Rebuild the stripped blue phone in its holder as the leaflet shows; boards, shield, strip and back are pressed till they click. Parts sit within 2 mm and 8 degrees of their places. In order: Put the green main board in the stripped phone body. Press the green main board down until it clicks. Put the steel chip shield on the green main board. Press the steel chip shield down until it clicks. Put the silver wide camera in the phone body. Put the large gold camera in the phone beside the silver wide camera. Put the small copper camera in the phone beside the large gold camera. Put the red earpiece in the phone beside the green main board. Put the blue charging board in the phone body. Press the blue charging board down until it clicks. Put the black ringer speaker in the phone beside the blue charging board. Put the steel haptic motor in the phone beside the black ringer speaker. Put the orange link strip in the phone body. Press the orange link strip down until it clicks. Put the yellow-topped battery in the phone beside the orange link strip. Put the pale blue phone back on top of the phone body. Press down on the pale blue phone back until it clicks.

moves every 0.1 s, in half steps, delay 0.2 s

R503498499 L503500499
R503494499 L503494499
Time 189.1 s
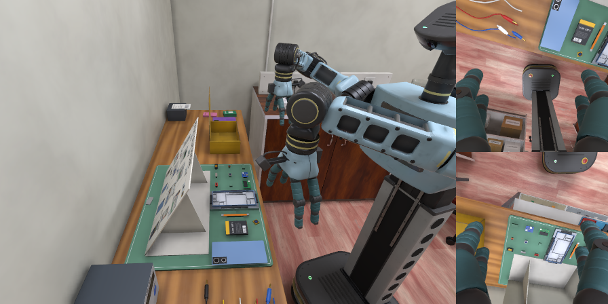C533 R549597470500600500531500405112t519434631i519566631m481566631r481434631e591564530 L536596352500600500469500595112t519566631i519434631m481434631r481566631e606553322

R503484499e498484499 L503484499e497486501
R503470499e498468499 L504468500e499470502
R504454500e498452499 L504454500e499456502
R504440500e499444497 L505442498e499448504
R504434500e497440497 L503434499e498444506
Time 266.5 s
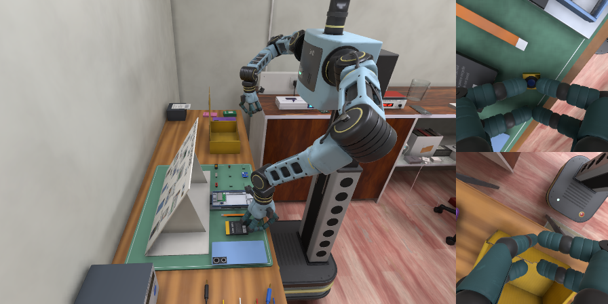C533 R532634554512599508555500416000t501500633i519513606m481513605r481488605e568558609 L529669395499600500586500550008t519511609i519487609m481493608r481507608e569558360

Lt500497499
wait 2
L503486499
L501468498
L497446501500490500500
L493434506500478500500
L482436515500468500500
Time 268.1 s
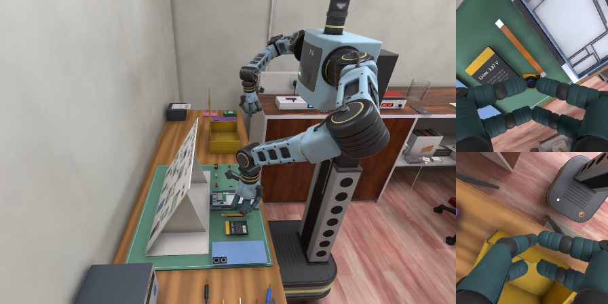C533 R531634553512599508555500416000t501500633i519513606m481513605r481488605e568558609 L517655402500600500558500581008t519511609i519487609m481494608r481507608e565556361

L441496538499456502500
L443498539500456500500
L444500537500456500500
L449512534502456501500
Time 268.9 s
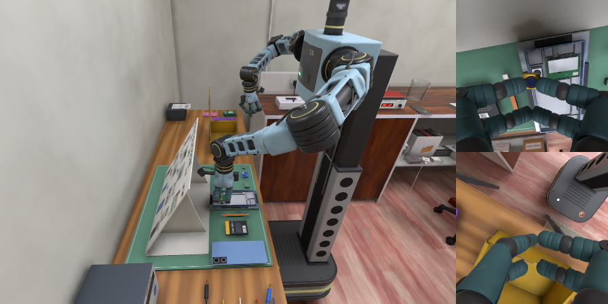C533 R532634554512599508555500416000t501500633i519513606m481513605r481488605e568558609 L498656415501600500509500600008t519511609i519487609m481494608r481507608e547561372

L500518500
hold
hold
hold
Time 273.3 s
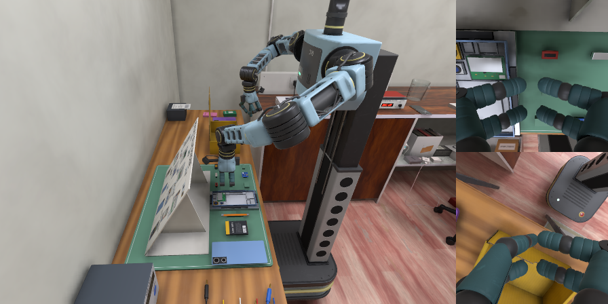C533 R532634554512599508555500416000t501500633i519513606m481513605r481488605e568558609 L501659443500600500494500600010t519513609i519487609m481487609r481513609e537567385

L523486617
L523490617
L523500611502502501500
L519526586
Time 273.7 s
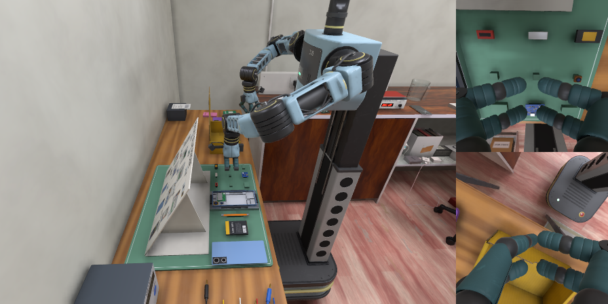C533 R532634554512599508555500416000t501500633i519513606m481513605r481488605e568558609 L505657464500600499494501600010t519513609i519487609m481487609r481513609e530570397

L513550556
L507546526
L504526508
hold
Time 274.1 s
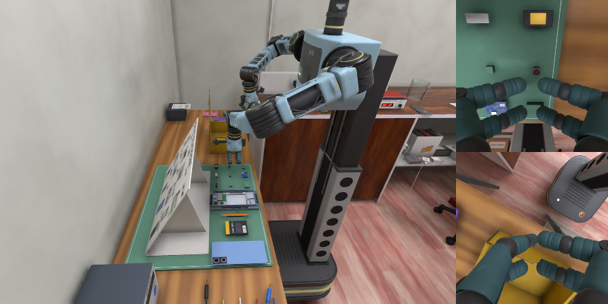C533 R532634554512599508555500416000t501500633i519513606m481513605r481488605e568558609 L508662478500600500495500600010t519513609i519487609m481487609r481513609e528574410

hold
hold
hold
L503506499
L503512499
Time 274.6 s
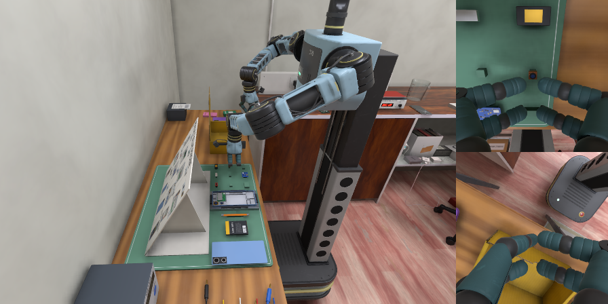C533 R532634554512599508555500416000t501500633i519513606m481513605r481488605e568558609 L508664478500600500495500600010t519513609i519487609m481487609r481513609e528576412

L503516499
L503516499
L503514499
L503510499500500500500
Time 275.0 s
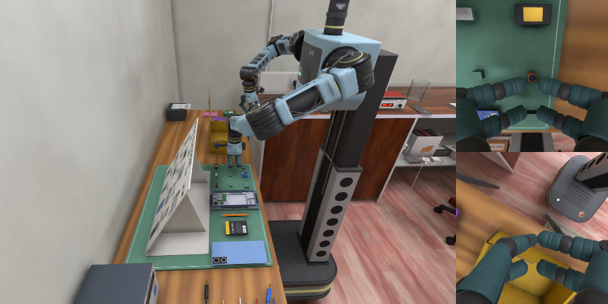C533 R532634554512599508555500416000t501500633i519513606m481513605r481488605e568558609 L508665479500600500495500600010t519513609i519487609m481487609r481513609e529577412

L503506499
hold
hold
hold
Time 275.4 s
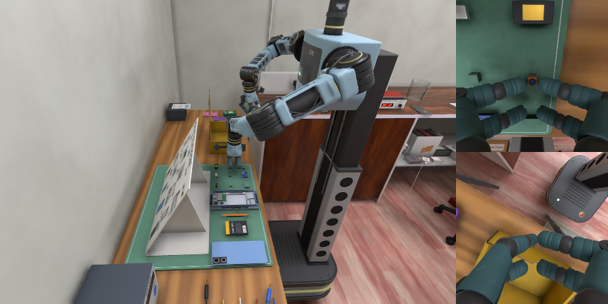C533 R532634554512599508555500416000t501500633i519513606m481513605r481488605e568558609 L509667479500600500495500600010t519513609i519487609m481487609r481513609e529578413

Lt500495500i500505500m500505500r500495500
hold
Lt500495500i500505500m500505500r500495500
Lt500498500i500501500m500505500r500495500
Lt500499499i500501499m500501500r500499500
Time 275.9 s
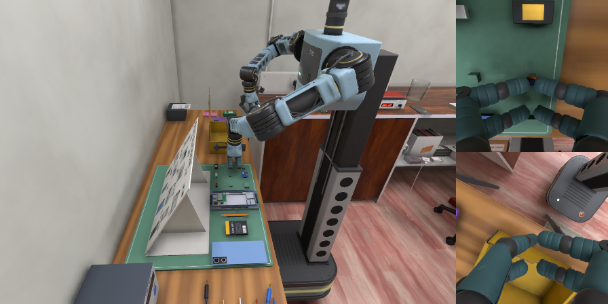C533 R532634554512599508555500416000t501500633i519513606m481513605r481488605e568558609 L509668479500600500495500600004t519510610i519490609m481490609r481510609e529578413

Lt500498498i500503497m500502498r500498498
Li500504497m500503497r500498497
Lt500497498i500505497r500497497
Li500504498
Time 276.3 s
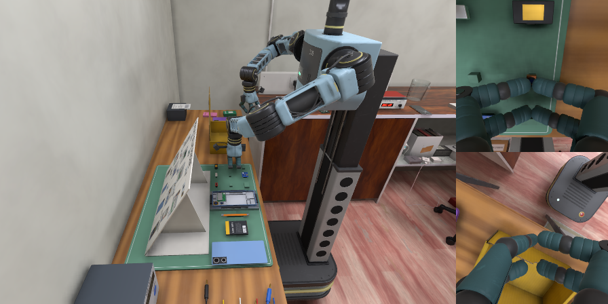C533 R532634554512599508555500416000t501500633i519513606m481513605r481488605e568558609 L509668479500600500495500600001t519508609i519491608m481493608r481506608e529578413

Lr500498499
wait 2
L503484499
L502466494
L497442480
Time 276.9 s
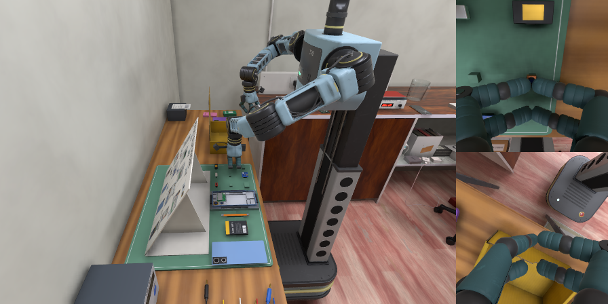C533 R532634554512599508555500416000t501500633i519513606m481513605r481488605e568558609 L509668479500600500495500600001t519508609i519491609m481493608r481506608e529578413

L492428457e493452450
L487440425
L482464399
L480486382
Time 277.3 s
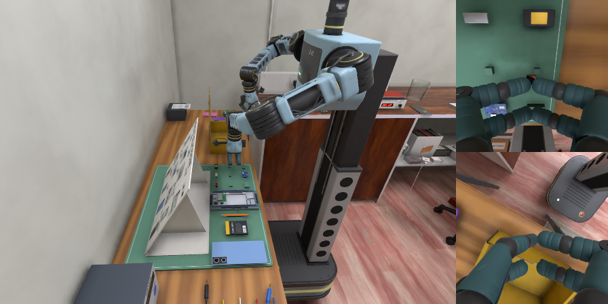C533 R532634554512599508555500416000t501500633i519513606m481513605r481488605e568558609 L508660476500600500495500600000t519508609i519491609m481493608r481506608e528574408

L477494377
L477498377
L477498377
L477498377
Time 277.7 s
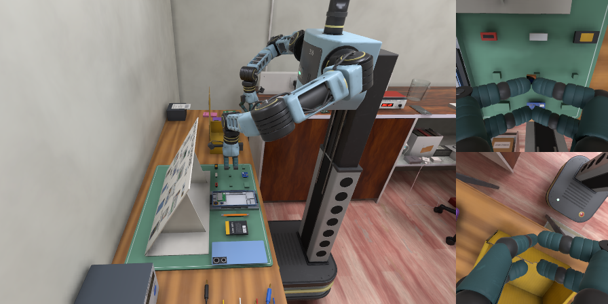C533 R532634554512599508555500416000t501500633i519513606m481513605r481488605e568558609 L504655458500600501495499600000t519508608i519491609m481493608r481506608e531567394

L477498377
L478508379500498500500
L479522390
L487542420
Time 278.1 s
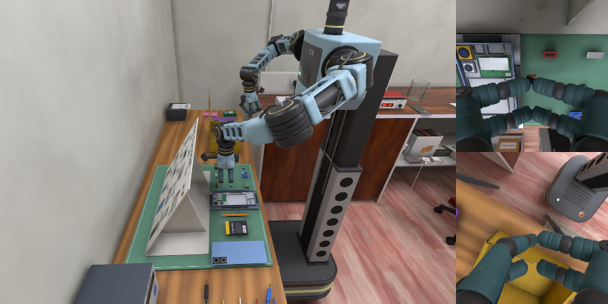C533 R532634554512599508555500416000t501500633i519513606m481513605r481488605e568558609 L499655437500600501495499600000t519508608i519491609m481493608r481506608e538564382

L493552455
L498540482497500501500
hold
hold
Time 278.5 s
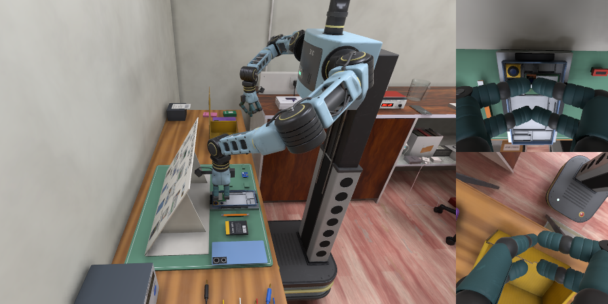C533 R532634553512599508555500416000t501500633i519513606m481513605r481488605e568558609 L495661422500600501494499600000t519508608i519491609m481493608r481506608e543565377

L503500499
hold
L503500499
L502500501t500498499i500505496
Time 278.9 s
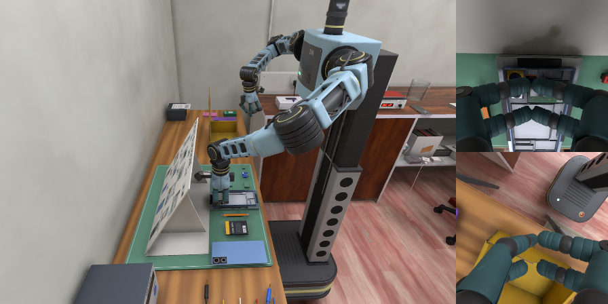C533 R532634554512599508555500416000t501500633i519513606m481513605r481488605e568558609 L495663421500600500494500600000t519508608i519491609m481493608r481506608e542566378

L501502503499500497500
L501506503
L501508503
L502508501
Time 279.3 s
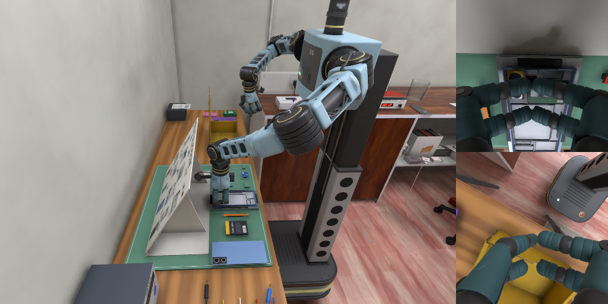C533 R532634554512599508555500416000t501500633i519513606m481513605r481488605e568558609 L495664422501600500494500600000t519508609i519491608m481493608r481506608e542566378

L502508501
L503506499
hold
hold
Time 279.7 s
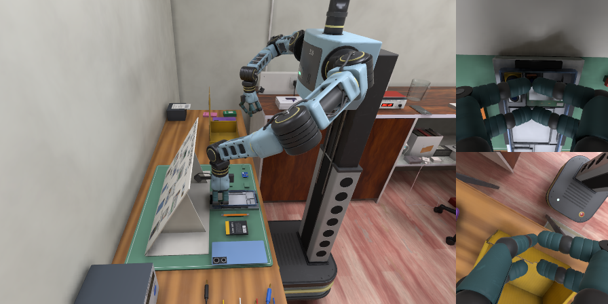C533 R532634554512599508555500416000t501500633i519513606m481513605r481488605e568558609 L495665422501600499494501600000t519508609i519491608m481493608r481506608e542567379

L503500499500498500500t500498499i500503498m500502499
Lt500499500i500501500m500501500r500499500
Lt500501500i500499500m500499500r500501500
Lt500504500i500497500m500497500r500503500
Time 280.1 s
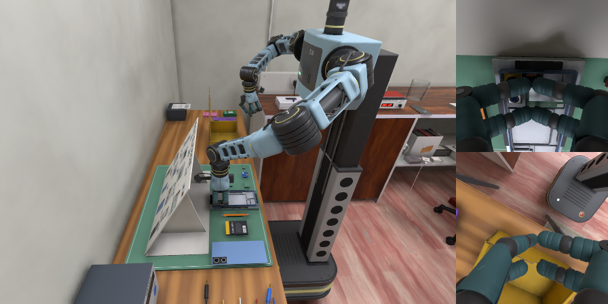C533 R532634554512599508555500416000t501500633i519513606m481513605r481488605e568558609 L495665422501600499493501600000t519508609i519491608m481493608r481506608e542567379

Li500496500m500497500r500503500
hold
hold
L503498499
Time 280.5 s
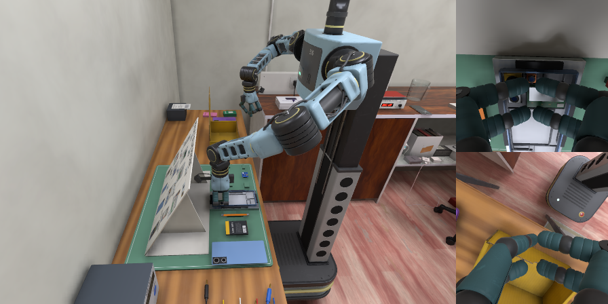C533 R532634554512599508555500416000t501500633i519513606m481513605r481488605e568558609 L495665422501600499493501600007t519512609i519489608m481491608r481509608e542567379

L503494499
L503488499i500498501
L500486500i500501501m500499500r500501500
L502488501m500498500r500502500
Li500501500
Lr500501501
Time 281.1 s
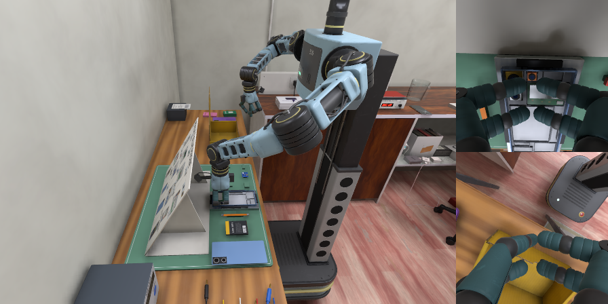C533 R532634554512599508555500416000t501500633i519513606m481513605r481488605e568558609 L495664422501600499493501600009t519512609i519487609m481490609r481510608e542567379

Lr500501501
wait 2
L500500500499458502500t500506500i500494500m500494500r500506500e497498501
L502498501497416501500
L503498499497384501500
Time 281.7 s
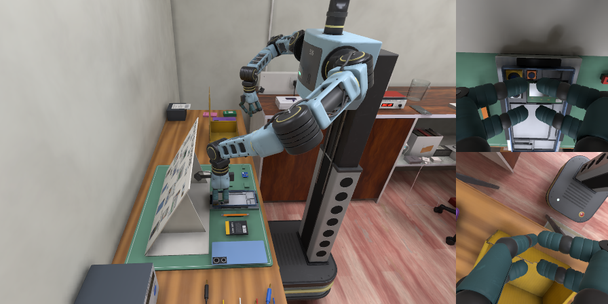C533 R532634554512599508555500416000t501500633i519513606m481513605r481488605e568558609 L495663422501600499493501600007t519512609i519488609m481488609r481512609e542566379

L503498499499376502500
L503500499499374502500
L502500501499374502500
L500500500499372502500
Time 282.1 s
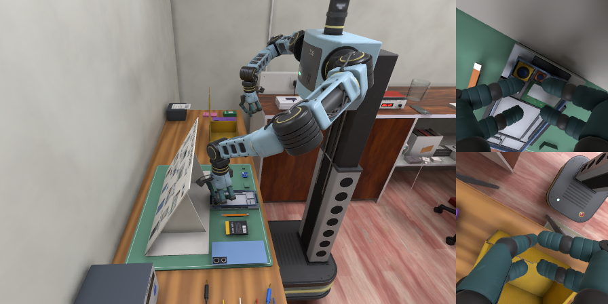C533 R532634554512599508555500416000t501500633i519513606m481513605r481488605e568558609 L495663422501600499441501581019t519518609i519482609m481483609r481517609e542567378

L503500499500372500500e504510501
L503498499500372500500
L503498499499372502500
L503500499497374501500
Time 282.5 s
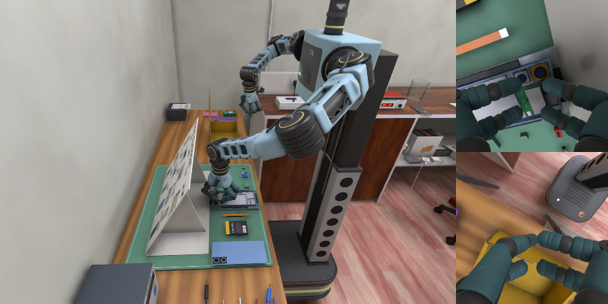C533 R532634554512599508555500416000t501500633i519513606m481513605r481488605e568558609 L495663422501600499402501519019t519518609i519482609m481482609r481518609e544569378

L503500499497374501500
L502500501500374500500e504508501
L500498504499376502500
L502492524499400502500
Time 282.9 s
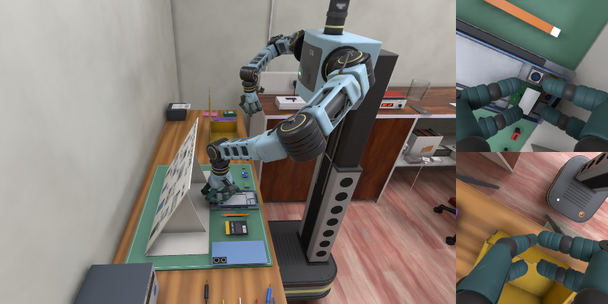C533 R532634554512599508555500416000t501500633i519513606m481513605r481488605e568558609 L495663422501600499415500447019t519518609i519482609m481482609r481518609e545571378

L502484548499428502500
L500476570502448501500
L500476581502454501500
L500476585502454501500
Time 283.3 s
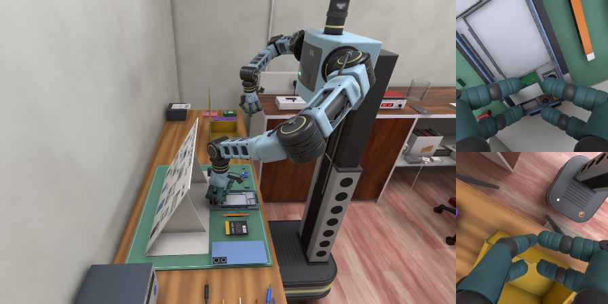C533 R532634554512599508555500416000t501500633i519513606m481513605r481488605e568558609 L495662425501600499463499407019t519518609i519482609m481482609r481518609e545572379

L501484584501454503500
L502508569501458503500
L502534548502464501500
L502536524500476500500
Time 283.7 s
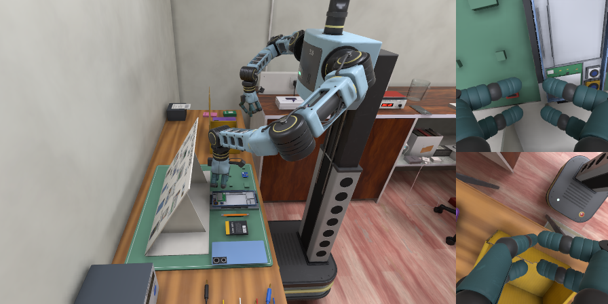C533 R532634554512599508555500416000t501500633i519513606m481513605r481488605e568558609 L495659439500600500489500401019t519518609i519482609m481482609r481518609e541575385

L503522510
hold
hold
hold
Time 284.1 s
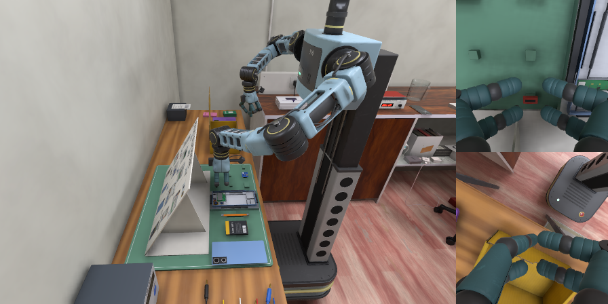C533 R532634554512599508555500416000t501500633i519513606m481513605r481488605e568558609 L495663446500600500506500400019t519518609i519482609m481482609r481518609e539579390

L500506500502502501500
L499512502
L499516502
L500516500
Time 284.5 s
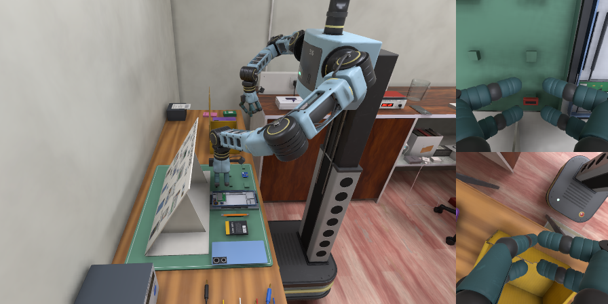C533 R532634554512599508555500416000t501500633i519513606m481513605r481488605e568558609 L495664446500600500506500400019t519518609i519482609m481482609r481518609e539579390

L503514499
L503510499
hold
hold
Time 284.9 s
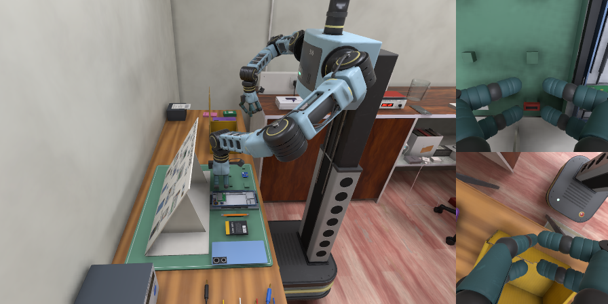C533 R532634554512599508555500416000t501500633i519513606m481513605r481488605e568558609 L495667446500600500505500400019t519518609i519482609m481482609r481518609e539580391

hold
Lt500495500i500505500m500505500r500495500
hold
Lt500495500i500505500r500495500
Lt500495500i500505500m500500501
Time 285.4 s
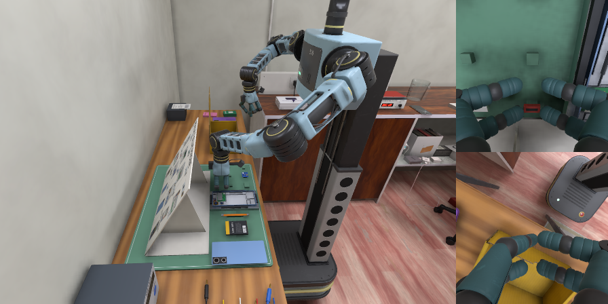C533 R532634554512599508555500416000t501500633i519513606m481513605r481488605e568558609 L495667446500600500505500400015t519515609i519484609m481484609r481516609e539580392

Lt500495500i500505500m500499500r500501500
Lt500495500i500505500
Lt500495500i500505500
Lt500496500i500505500
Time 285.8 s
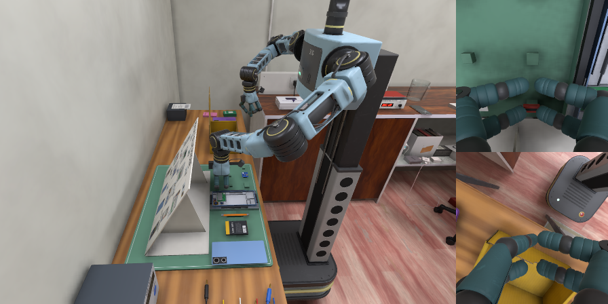C533 R532634554512599508555500416000t501500633i519513606m481513605r481488605e568558609 L495667446500600500505500400003t519509609i519490609m481486609r481513609e539580392

Lt500500499i500501499m500502499r500497499
Lt500500498i500501498r500497498
hold
Lt500498499i500502498m500503499r500497499
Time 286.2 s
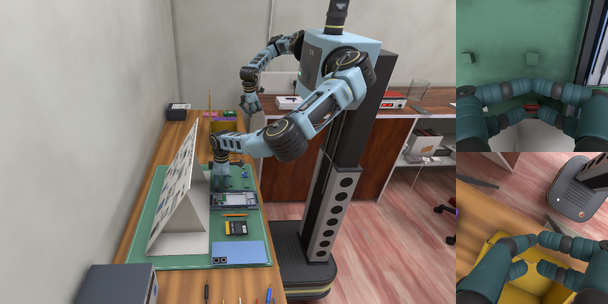C533 R532634554512599508555500416000t501500633i519513606m481513605r481488605e568558609 L495667446500600500505500400000t519507609i519493609m481486608r481513609e539580392

Li500502499
hold
Lm500503499
L503492499
L503478499e494486493
L501460485
L502444460
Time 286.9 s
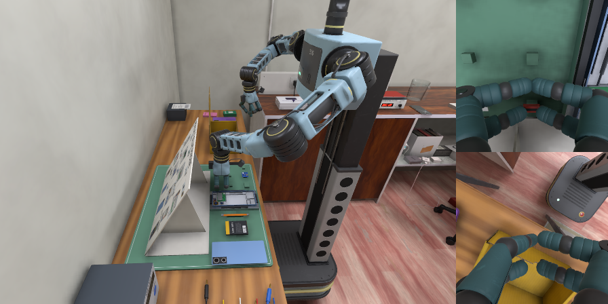C533 R532634554512599508555500416000t501500633i519513606m481513605r481488605e568558609 L495667446500600500505500400000t519506609i519493608m481487609r481513609e539580392

L503448429
L502466401
L502498401500498500500
L504528427
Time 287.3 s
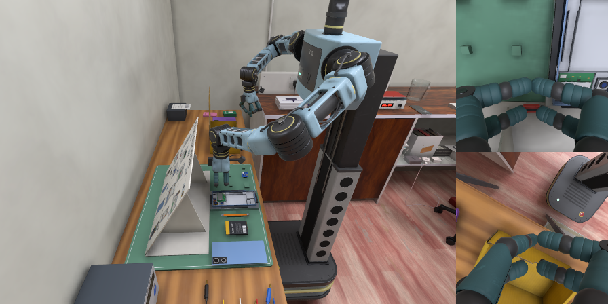C533 R532634554512599508555500416000t501500633i519513606m481513605r481488605e568558609 L495659439499600501505501400000t519506609i519493608m481487609r481513609e541575385

L504538461
L502528484498500499500
hold
hold
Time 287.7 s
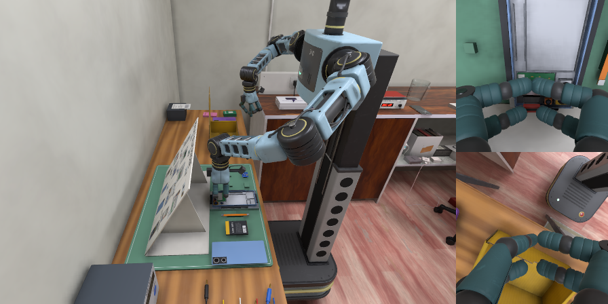C533 R532634553512599508555500416000t501500633i519513606m481513605r481488605e568558609 L495662427500600501506501400000t519506609i519493608m481487609r481513609e546574379

hold
hold
L501502503
L499506504
L499508504
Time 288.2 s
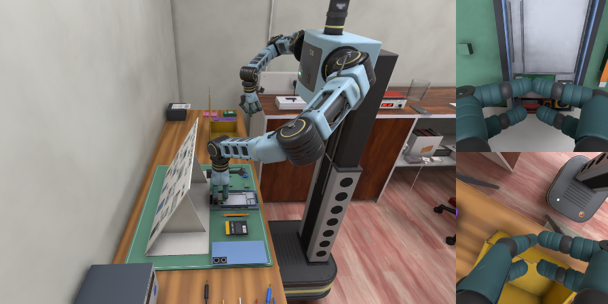C533 R532634554512599508555500416000t501500633i519513606m481513605r481488605e568558609 L495663427500600500506500400000t519506609i519493608m481487609r481513609e545575380

L500510500
L502508501
L503508499
hold
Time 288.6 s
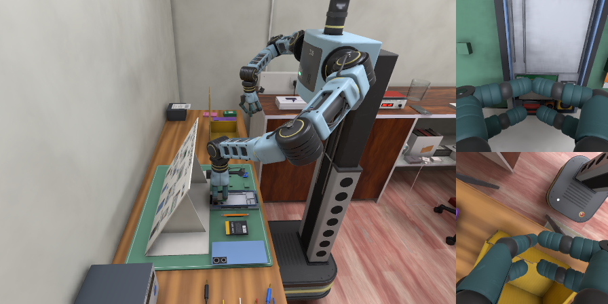C533 R532634554512599508555500416000t501500633i519513606m481513605r481488605e568558609 L494664427500600500506500400000t519506609i519493608m481487609r481513609e545575381

hold
hold
hold
Lt500502500i500499500m500501499r500499499
Lt500506500i500495500m500499500r500501500
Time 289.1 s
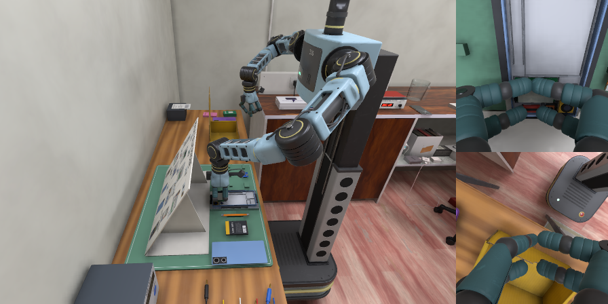C533 R532634554512599508555500416000t501500633i519513606m481513605r481488605e568558609 L495666427500600500506500400000t519506609i519493608m481487609r481513609e545576381

Lt500509500i500492500m500498500r500503500
Lm500497500
hold
Lm500499500
L502496501
